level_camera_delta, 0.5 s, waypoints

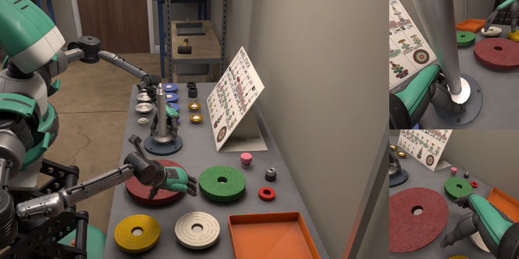R -69 716 802, -14 94 31, 91 0 41, 96, tips 15 -12 123, 21 106 124, 4 106 125, -13 107 122, -28 104 102. L -116 751 1152, -20 88 -43, -90 0 43, 54, tips 15 1 124, 15 -92 125, 6 -45 63, -10 -43 56, -22 -42 51. Base. Camera 1574, 0 53 85, 100 0 0

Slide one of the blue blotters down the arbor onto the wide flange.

R500500500t500500500i500500500r500500500 L500499500500500500513t500509499i500489499m500501509r500502506l500502504 B500500500
